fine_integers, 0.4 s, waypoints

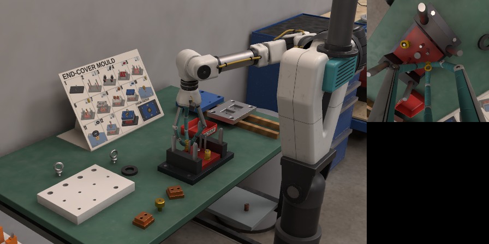R 526 -205 923, 0 0 -100, 96 26 0, 15, tips 0 -13 198, 12 7 199, -12 7 200. Base. Camera -415 1076 1735, 55 -73 -42, -79 -61 3
52560,-20479,92319,-19066,-24939,46,1462,0,-1296,19841,1221,721,19945,-1207,704,19955,0,0,0

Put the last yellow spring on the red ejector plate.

52606,-20433,91711,-19061,-24944,20,55,0,-512,19600,-467,75,19280,477,91,19354,0,-2,2
